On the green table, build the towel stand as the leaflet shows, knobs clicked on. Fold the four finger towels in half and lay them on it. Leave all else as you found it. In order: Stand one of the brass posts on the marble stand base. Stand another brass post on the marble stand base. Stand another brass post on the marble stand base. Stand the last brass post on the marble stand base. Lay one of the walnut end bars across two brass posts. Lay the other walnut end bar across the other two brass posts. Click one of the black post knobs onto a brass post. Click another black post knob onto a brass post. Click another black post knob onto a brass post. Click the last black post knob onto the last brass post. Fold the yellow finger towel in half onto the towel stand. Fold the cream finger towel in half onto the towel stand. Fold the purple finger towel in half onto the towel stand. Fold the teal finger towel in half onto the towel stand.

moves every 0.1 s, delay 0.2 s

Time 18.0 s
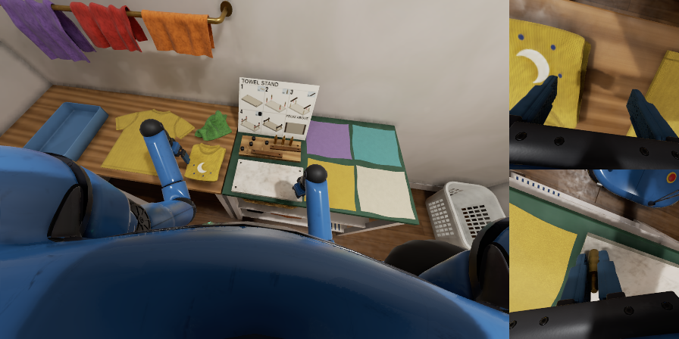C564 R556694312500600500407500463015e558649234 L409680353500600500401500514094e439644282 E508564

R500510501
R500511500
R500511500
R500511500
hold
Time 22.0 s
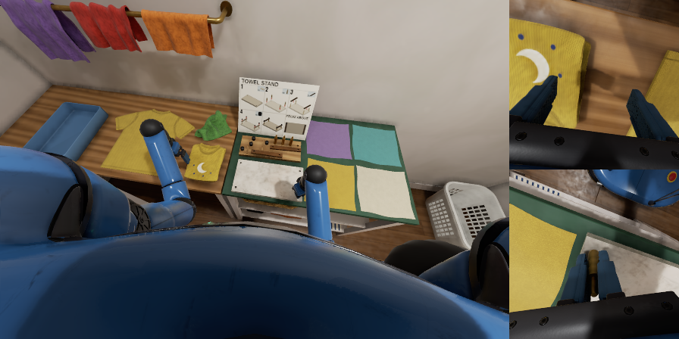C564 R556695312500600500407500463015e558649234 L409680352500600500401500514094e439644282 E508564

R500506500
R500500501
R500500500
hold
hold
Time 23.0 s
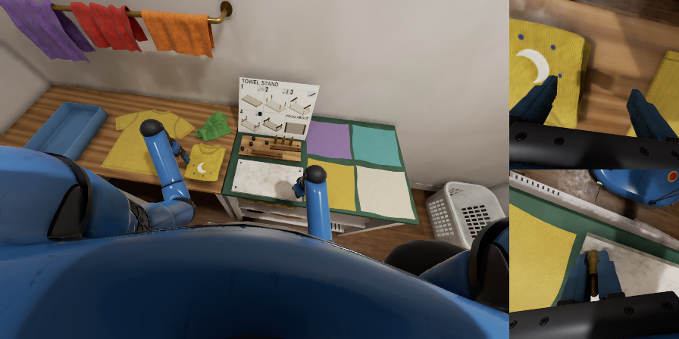C564 R556695313500600500407500463015e558649234 L409680352500600500401500514094e439645282 E508564

hold
hold
hold
hold
R500500499
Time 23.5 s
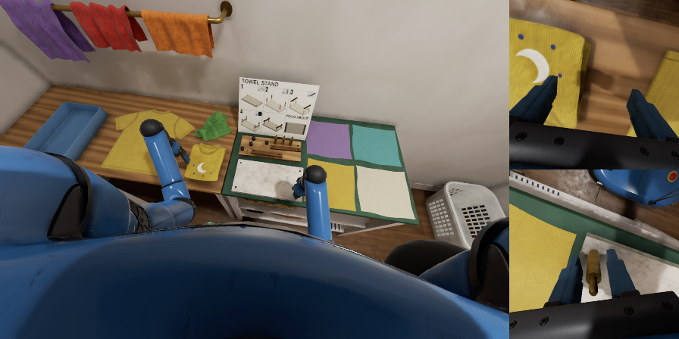C564 R556695312500600500407500463034e558649234 L409680352500600500401500514094e439645282 E508564

hold
hold
R500497500
R500493501
R500488501
R499483503
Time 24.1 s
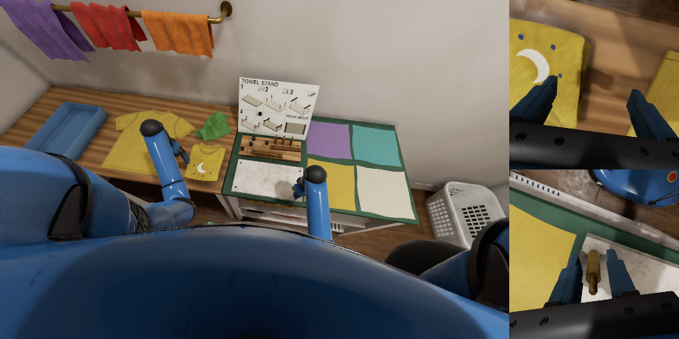C564 R556693312500600500407500463034e558649234 L409680352500600500401500514094e439645282 E508564

R497480508
R494481515
R490485526
R488489534
R492492539
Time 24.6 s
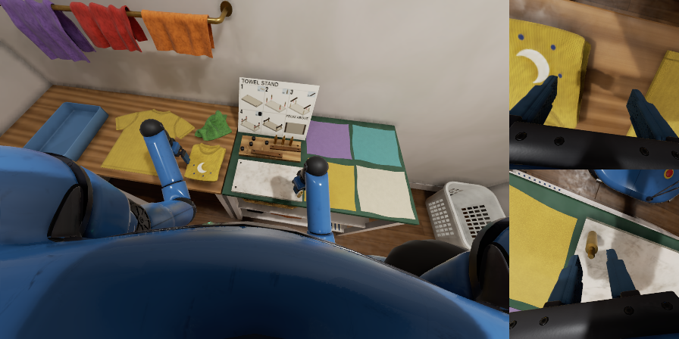C564 R553684320500600500407500463034e557649244 L409680353500600500401500514094e439645282 E508564

R498494540
R503495541
R505496541
R505496541
R505496541
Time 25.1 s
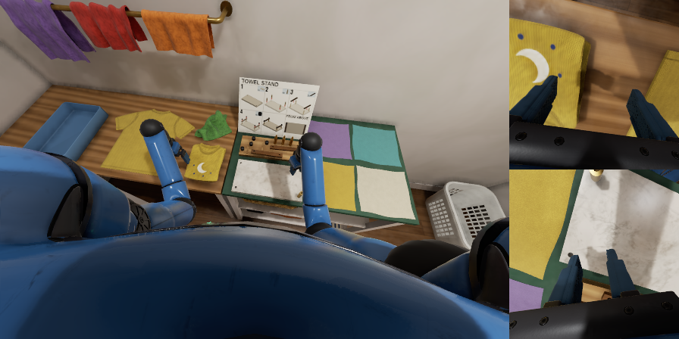C564 R552681342500600499407500463034e556645266 L409680352500600500401500514094e439645282 E508564

R504496541
R504496541
R505496541
R505496541
R503497540
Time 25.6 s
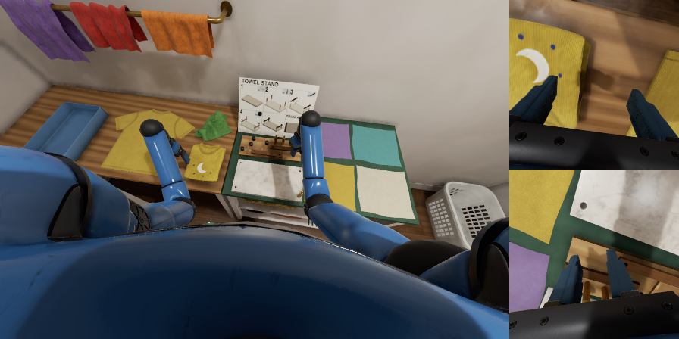C564 R555679365500600499407500463034e557636287 L409680352500600500401500514094e439645282 E508564

R500500539
R495506537
R491512532
R492520519
R496526507
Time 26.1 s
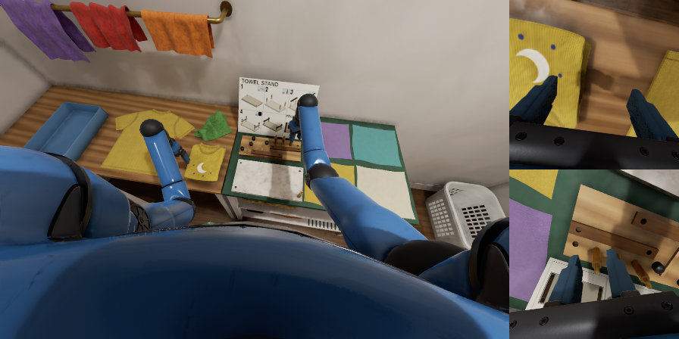C564 R554681386500600499407500463034e556620307 L409680352500600500401500514094e439645282 E508564

R499525501
R500520500
R500513500
R500508500
hold
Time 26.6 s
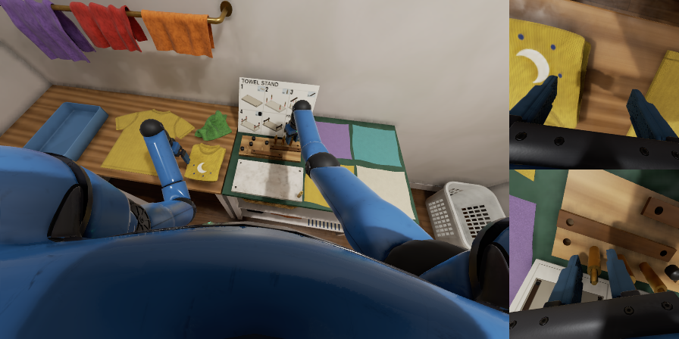C564 R553693389500600500407500463034e555616311 L409680352500600500401500514094e439645282 E508564

R500504498
hold
hold
R500504499499501500466
hold
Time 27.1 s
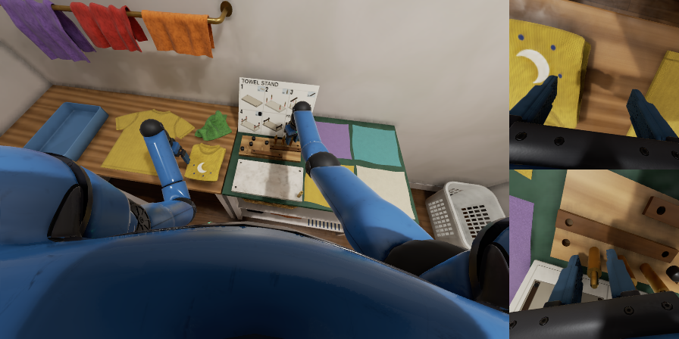C564 R553693389500600500407500463034e555616311 L409680353500600500401500514094e439645282 E508564

R500504499500500499500
hold
hold
hold
hold
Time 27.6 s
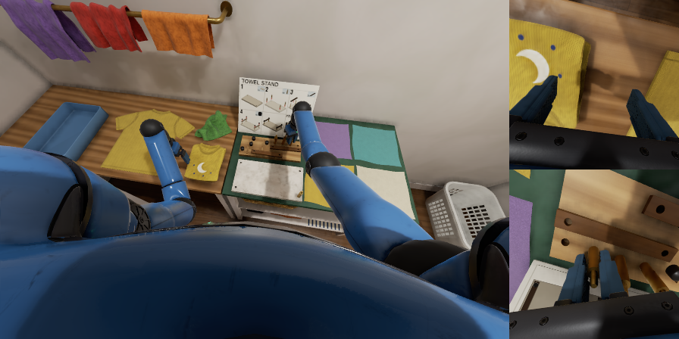C564 R553693389499600501407500463015e556616311 L409680353500600500401500514094e440645282 E508564

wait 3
R501500498
R501496498
R500493499
R500491499
R500490499
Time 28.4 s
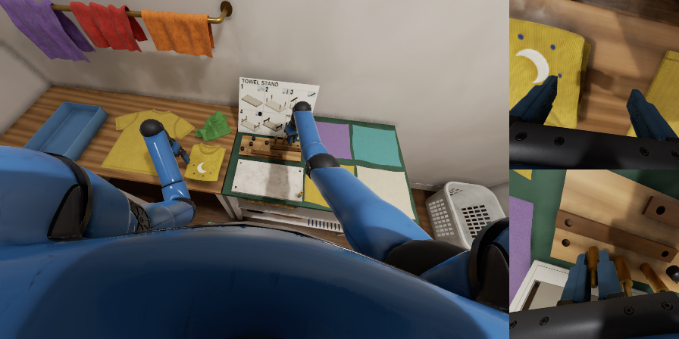C564 R553692388500600500407500463015e555617309 L409680352500600500401500514094e439644282 E508564

R500491500
R500495500
R500498500
hold
hold
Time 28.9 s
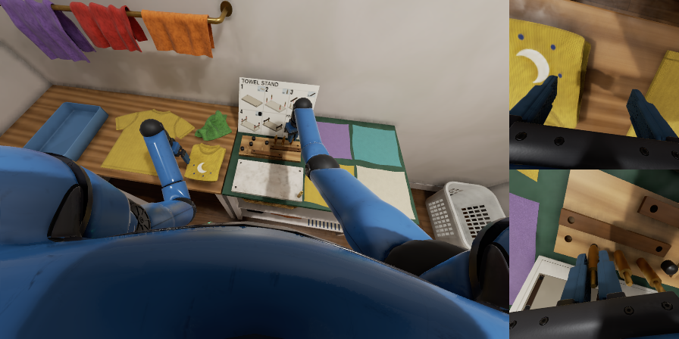C564 R553688388500600500407500463015e555618309 L409680352500600500401500514094e439645282 E508564

hold
hold
R500496500
R500492499
R500486498
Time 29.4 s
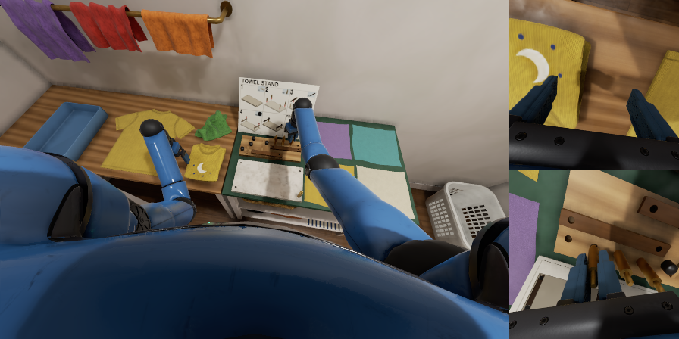C564 R553688388500600500407500463015e555618309 L409680352500600500401500514094e439645282 E508564

R498483494
R494486483
R489493470
R484498462
R480500459
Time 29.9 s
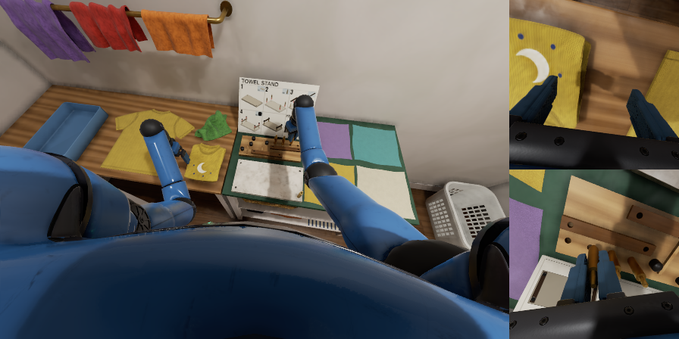C564 R550681381500600501407500463015e554626301 L409680352500600500401500514094e439644282 E508564

R473501462
R466502467
R461503472
R460504473
R460503474
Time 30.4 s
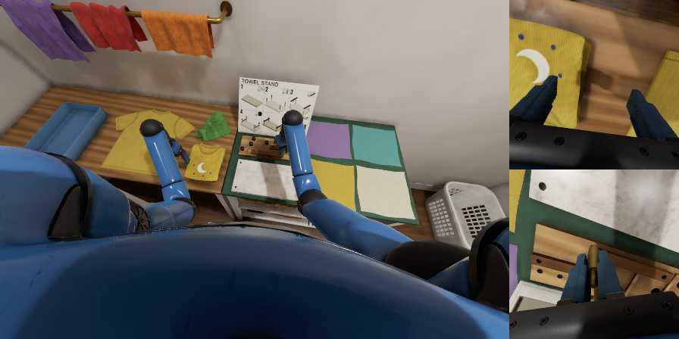C564 R532682360500600500407500463015e549638284 L409680352500600500401500514094e439644282 E508564

R460502474
R460502473
R460503473
R459503473
R459502474
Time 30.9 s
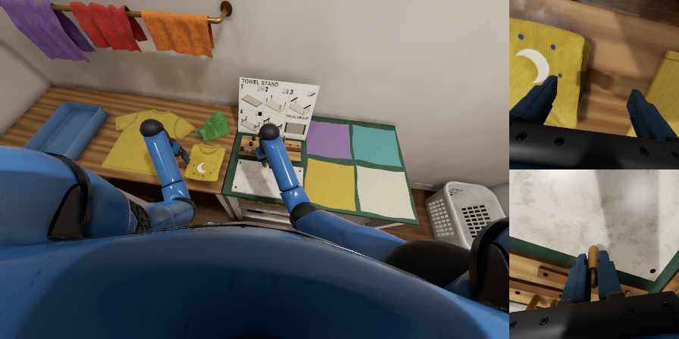C564 R511684347500600500407500463015e543641275 L409680352500600500401500514094e439645282 E508564

R460502474
R461503474
R463502476
R467502478
R472501482
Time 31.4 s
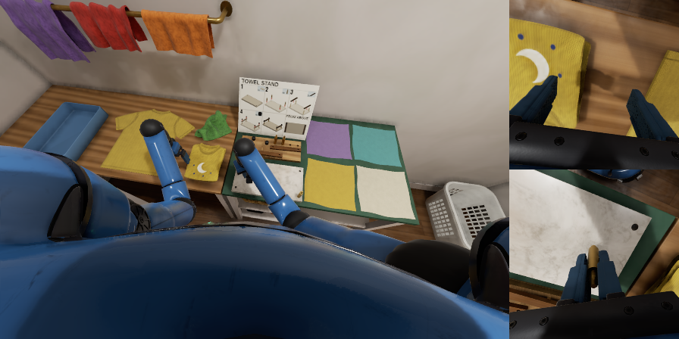C564 R489685332500600500407501463015e536642269 L409680352500600500401500514094e439645282 E508564

R479501486
R486501490
R492500494
R496499498
hold
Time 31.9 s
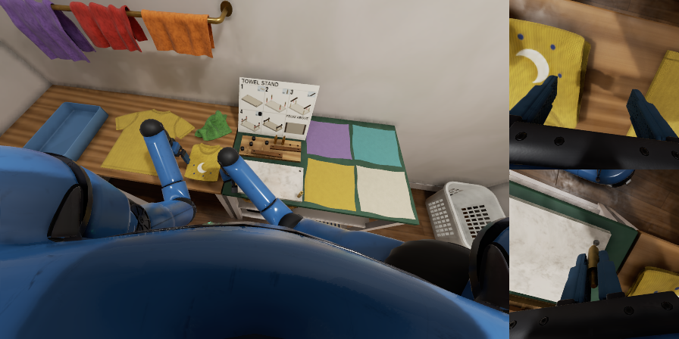C564 R479686325500600500407500463015e532641268 L409680352500600500401500514094e439645282 E508564

hold
hold
R501501500
R501503499
R500505499
R500505499
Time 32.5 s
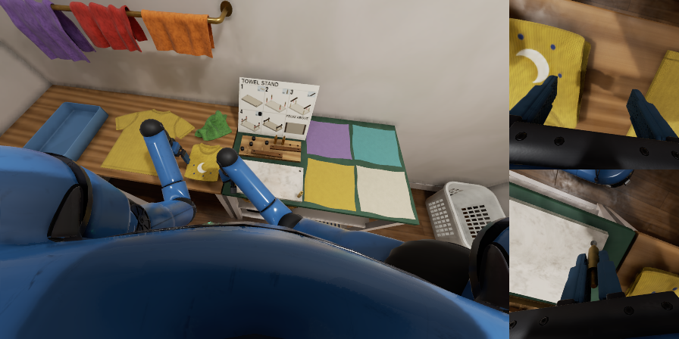C564 R479687325500600500407500463015e532641267 L409680352500600500401500514094e439645282 E508564

R501505500
R501505500
R500505500
R500505500
R500506500
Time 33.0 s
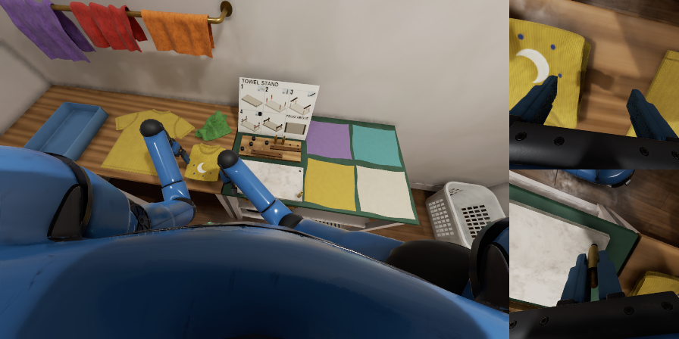C564 R479690325500600500407500463015e533641267 L409680352500600500401500514094e439645282 E508564

R500505500
R500505500
R500505500
R500505500
R500507500
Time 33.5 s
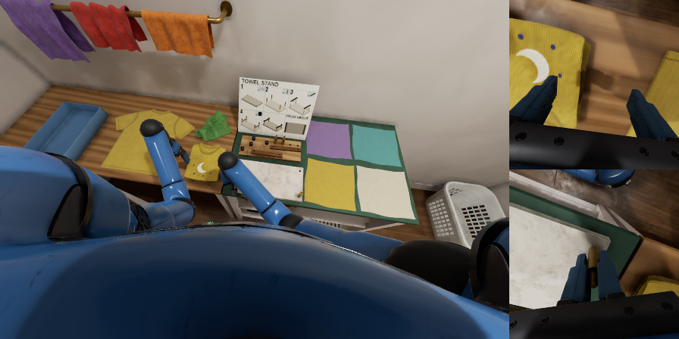C564 R479693325500600500407500463015e533642267 L409680352500600500401500514094e439645282 E508564

R500508501
R500500501
hold
hold
hold
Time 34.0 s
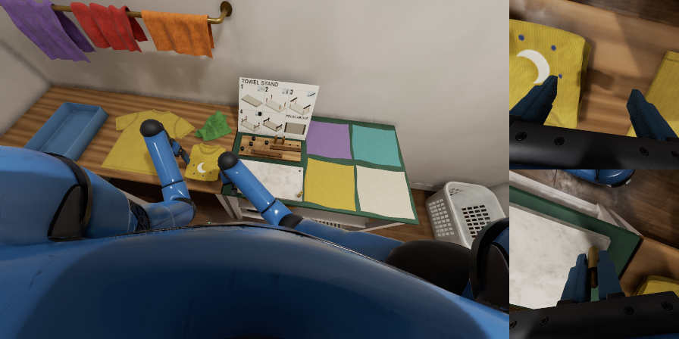C564 R479692325500600499407500463015e533642267 L409680352500600500401500514094e440645282 E508564

hold
hold
R500501501500500500514
hold
hold
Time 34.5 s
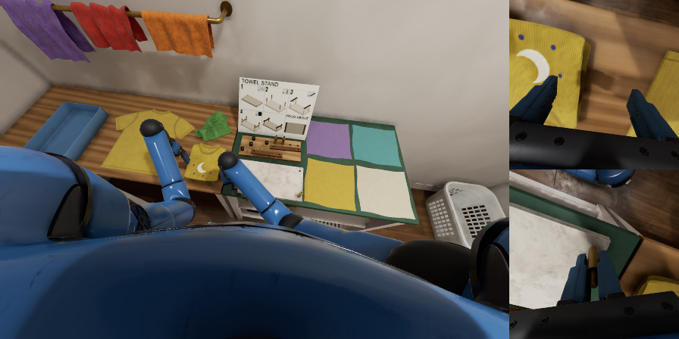C564 R479693325500600500407500463015e533642267 L409680352500600500401500514094e439645282 E508564

R500500500
hold
hold
hold
hold
R500497500
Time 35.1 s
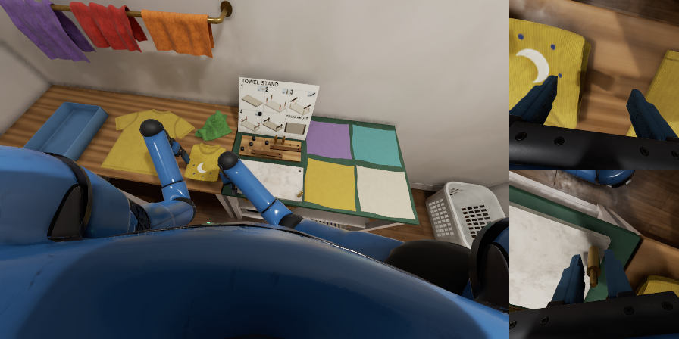C564 R479693325500600500407500463029e533642267 L409680352500600500401500514094e439645282 E508564

R500494500
R500488500
R500482500
R501477500
R504475502
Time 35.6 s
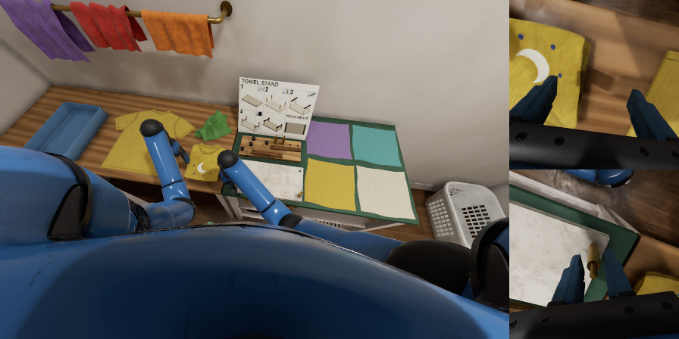C564 R479687325500600500407500463029e532641267 L409680352500600500401500514094e439645282 E508564

R514480510
R524488518500499500500
R531494524
R535498527500499500500
R537499528500498500500
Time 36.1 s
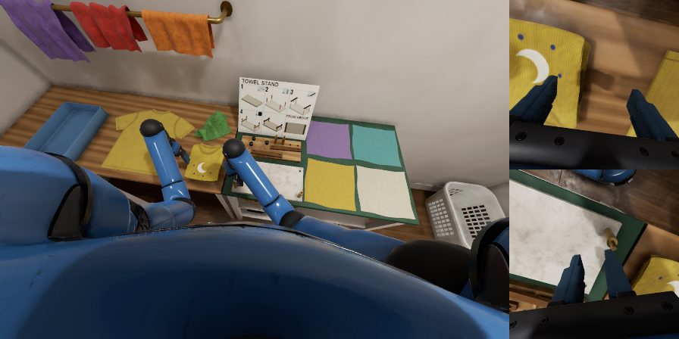C564 R488678332500600500407500462029e535641271 L409680352500600500401500514094e440645282 E508564

R537499528
R536498528500498499500
R536498528
R537498528501499500500
R537498528501498500500
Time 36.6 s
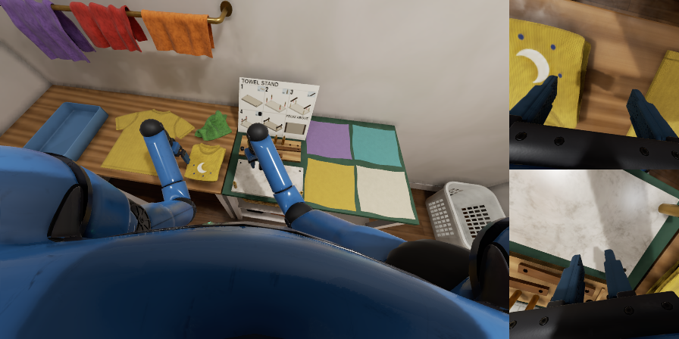C564 R509678348500600499409500459029e541639278 L409680352500600500401500514094e439645282 E508564

R536499527
R536499528500499499500
R536498528500498499500
R536498528
R536498528501499500500
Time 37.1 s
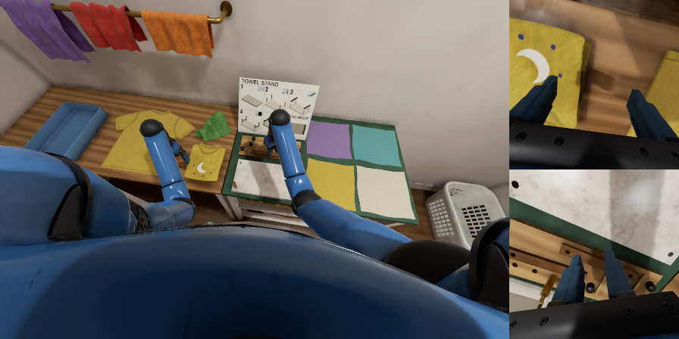C564 R529677364500600499410500456029e547635288 L409680352500600500401500514094e439645282 E508564

R535498528501499500500
R526500530500499500500
R514503533500499500500
R500508533
R492515529
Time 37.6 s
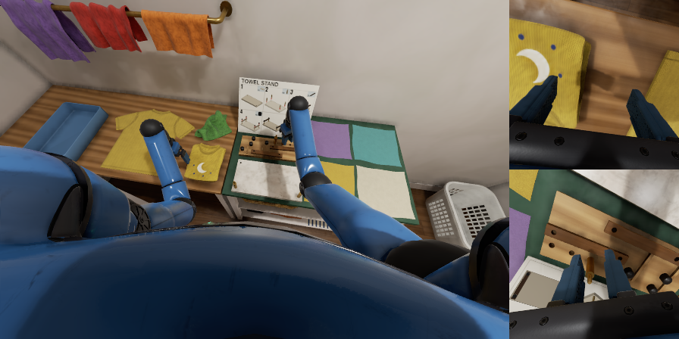C564 R545678381499600499411499454029e552625302 L409680352500600500401500514094e439645282 E508564

R492521517
R496525506
R498524501
R499520500
R499513500
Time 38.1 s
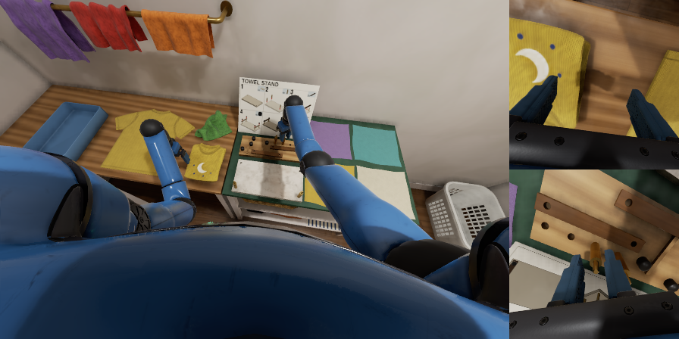C564 R543689389500600499411499454029e551614312 L409680352500600500401500514094e440645282 E508564

R499508500
hold
hold
hold
hold
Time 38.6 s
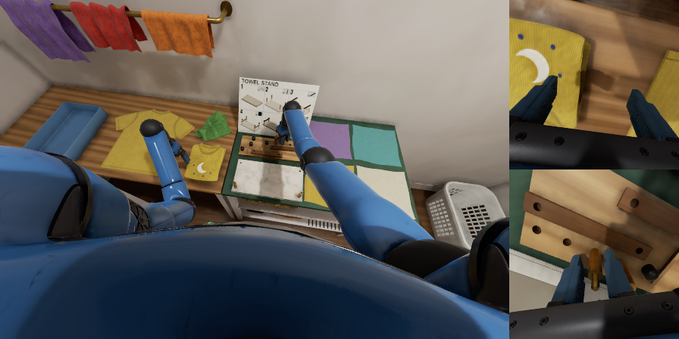C564 R543693389500600500411500454029e550613313 L409680352500600500401500514094e440645282 E508564

R500500499500500500471
hold
R500500500
hold
hold
hold
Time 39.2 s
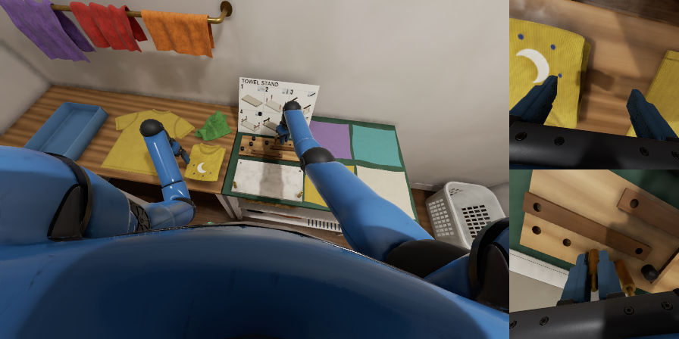C564 R543693389500600500411500454015e550613313 L409680352500600500401500514094e439645282 E508564

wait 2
R500497500
R500493500
R500487500500499500500
R500482499500499499500
R501478498
R502477494500500500500
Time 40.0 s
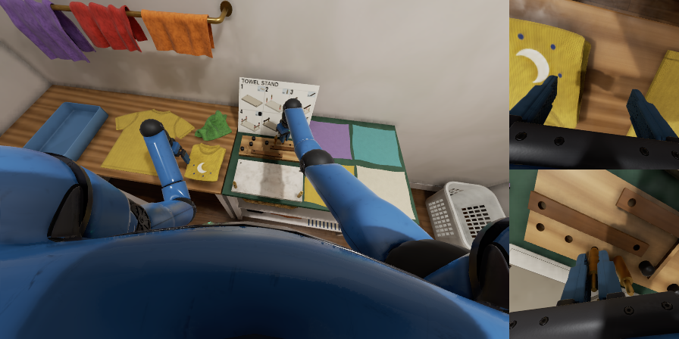C564 R543687389500600500411500454015e550615311 L409680352500600500401500514094e439644282 E508564

R507484486
R511493478
R514499473
R514501471
R514501471
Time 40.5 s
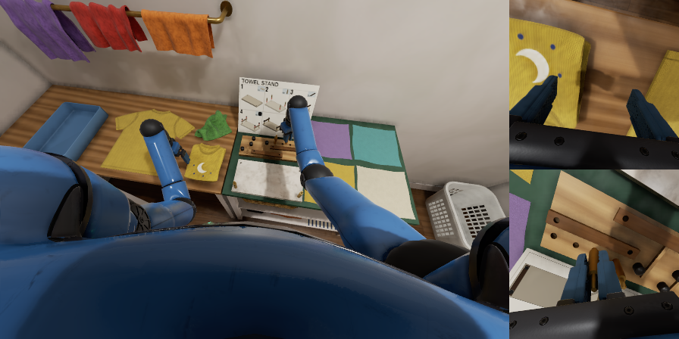C564 R547681380500600500411500454015e553626300 L409680352500600500401500514094e439644282 E508564

R514501471
R514501471
R514501472
R514501472
R514502471
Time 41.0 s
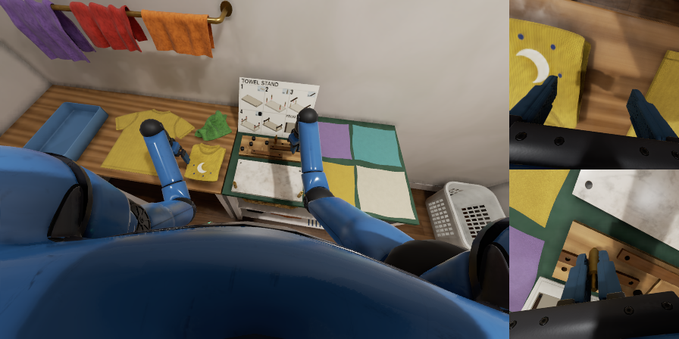C564 R555682364500600500411500454015e557637285 L409680352500600500401500514094e439644282 E508564

R512504472
R510507475
R508508479
R506508483
R504506489
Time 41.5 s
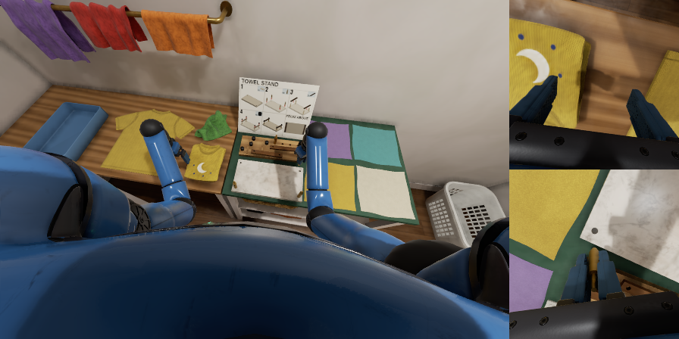C564 R561685350500600500411500453015e558644272 L409680352500600500401500514094e439645282 E508564

R502504493
hold
hold
hold
R500500500
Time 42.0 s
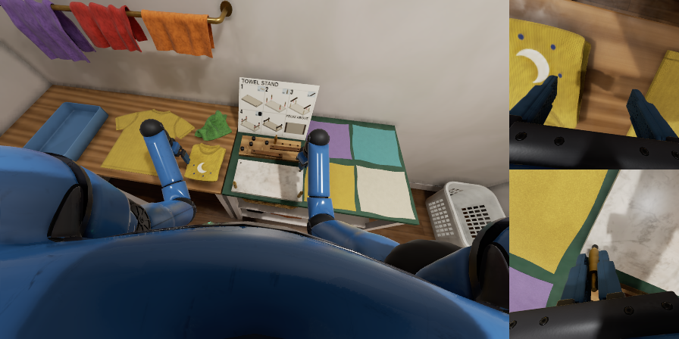C564 R562687346500600500411500454015e559645268 L409680352500600500401500514094e439645282 E508564

R500502500
R499503500
R499504500
R499505501
R500505500
R500504500
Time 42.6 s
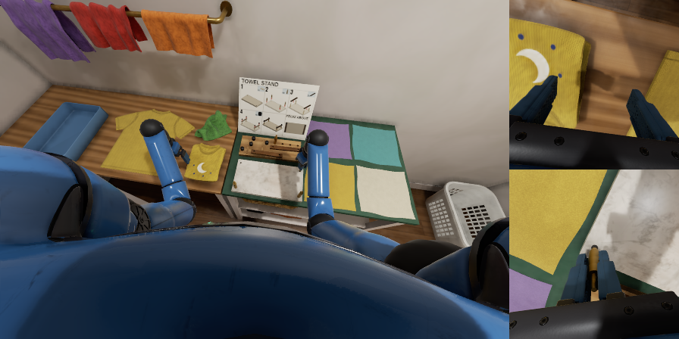C564 R562689347500600500411500454015e559645268 L409680352500600500401500514094e439645282 E508564

R500505500
R500506501
R500506501
R500505501
R500505501
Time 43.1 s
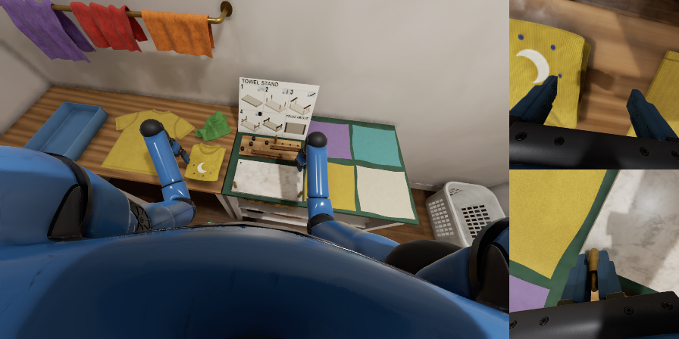C564 R562692347500600500411500454015e559645268 L409680352500600500401500514094e439645282 E508564

R500505500
R500507501
hold
R501501501
hold
